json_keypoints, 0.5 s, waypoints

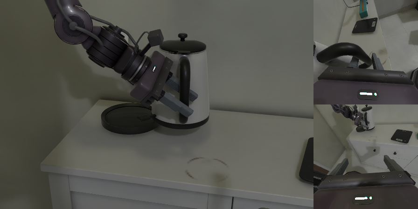R 370 -42 260, 2 87 -49, 99 -7 -10, 110. L 426 444 146, 79 -22 -58, -49 -78 -38, 37. Camera 178 -207 447, 24 88 -40, 97 -26 1
{"right": {"points": [367.9, -146.3, 319.1, 305.2, -37.1, 266.6, 434.2, -46.6, 253.7]}, "left": {"points": [331.2, 469.6, 215.5, 411.5, 421.5, 135.2, 439.7, 466.1, 156.8]}}

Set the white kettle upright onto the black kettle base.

{"right": {"points": [367.7, -146.7, 318.9, 305.1, -37.3, 266.5, 434.1, -46.9, 253.8]}, "left": {"points": [309.3, 510.7, 217.2, 404.3, 517.8, 139.3, 402.4, 568.6, 161.3]}}
